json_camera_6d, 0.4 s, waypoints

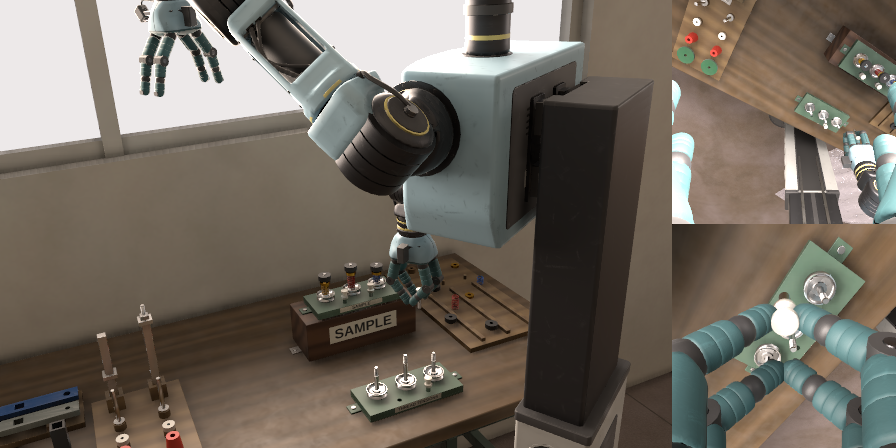R 151 137 1229, 7 92 38, 84 16 -52, 6, tips 19 -10 130, 19 12 131, -19 6 128, -19 -6 128. L -264 -246 1101, 5 93 37, 59 -33 73, 112, tips 19 66 131, 19 -66 131, -19 -66 131, -19 66 131. Base. Camera 777, -5 -93 -37
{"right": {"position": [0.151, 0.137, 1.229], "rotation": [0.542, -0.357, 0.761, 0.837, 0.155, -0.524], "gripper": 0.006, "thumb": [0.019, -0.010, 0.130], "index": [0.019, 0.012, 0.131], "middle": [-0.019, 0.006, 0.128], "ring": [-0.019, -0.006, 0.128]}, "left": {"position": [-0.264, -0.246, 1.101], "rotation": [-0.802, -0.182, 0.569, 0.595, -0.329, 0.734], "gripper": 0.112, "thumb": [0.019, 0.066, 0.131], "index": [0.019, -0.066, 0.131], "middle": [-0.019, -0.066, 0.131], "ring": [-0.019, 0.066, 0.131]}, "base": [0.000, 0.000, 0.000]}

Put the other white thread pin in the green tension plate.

{"right": {"position": [0.129, 0.211, 1.162], "rotation": [-0.067, -0.388, 0.919, 0.996, -0.083, 0.038], "gripper": 0.000, "thumb": [0.019, -0.001, 0.126], "index": [0.019, -0.004, 0.124], "middle": [-0.019, -0.002, 0.124], "ring": [-0.019, 0.003, 0.124]}, "left": {"position": [-0.264, -0.246, 1.101], "rotation": [-0.802, -0.183, 0.568, 0.595, -0.329, 0.733], "gripper": 0.112, "thumb": [0.019, 0.066, 0.131], "index": [0.019, -0.066, 0.131], "middle": [-0.019, -0.066, 0.131], "ring": [-0.019, 0.066, 0.131]}, "base": [0.000, 0.000, 0.000]}
